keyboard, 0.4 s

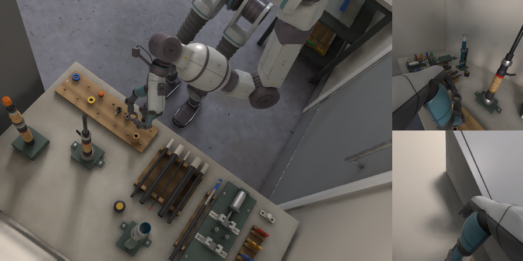R -150 474 576, 21 43 -88, -91 -25 -34, 119, tips 21 -14 152, 30 130 154, 6 130 155. L 69 1107 438, -52 80 -30, -47 3 88, 13, tips 24 -35 133, 26 -81 135, 9 -55 81. Camera 1957, 23 91 34, 97 -25 0

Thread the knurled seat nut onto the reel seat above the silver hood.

L> a31 r78 s24 e9 x4
